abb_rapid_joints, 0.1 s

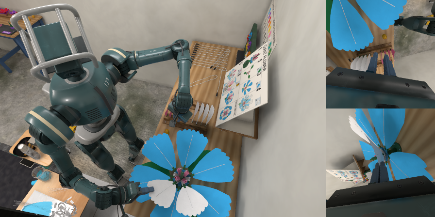R joints 6 16 3 118 -125 78 52, 473 -162 1009, 55 64 -54, -32 -44 -84, 1. L joints 104 38 -102 102 -74 98 -37, 412 182 1098, -20 16 -97, -96 15 22, 17. Torso joints 490. Base. Camera 642 -274 1877, -33 49 -81, 85 53 -3
T_ROB_R: MoveAbsJ [5.8,15.7,3.1,118.3,-125.1,78.1,51.8], vmax, fine, tool0;
T_ROB_R: g_MoveTo 1.5;
T_ROB_L: MoveAbsJ [104.1,38.2,-102.0,102.5,-73.7,98.1,-37.0], vmax, fine, tool0;
T_ROB_L: g_MoveTo 17.4;
Set_torso [490.1];
Set_base [0.0,0.0,0.0];

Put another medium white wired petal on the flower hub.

T_ROB_R: MoveAbsJ [5.6,15.5,2.8,118.2,-125.6,77.8,51.7], vmax, fine, tool0;
T_ROB_R: g_MoveTo 0.0;
